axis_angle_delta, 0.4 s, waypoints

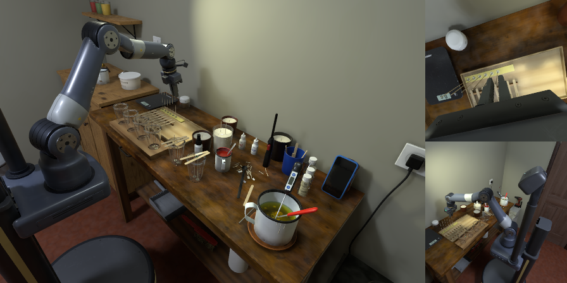R 652 146 146, 20 0 -98, 0 -100 0, 12. Base. Camera -57 -816 618, 61 58 -54, 71 -70 4

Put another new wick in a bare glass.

position: 0.0 0.0 -0.1; rotation: -0.87 0.49 -0.07 0.3; gripper: 0.0
base: 0.0 0.0 0.0
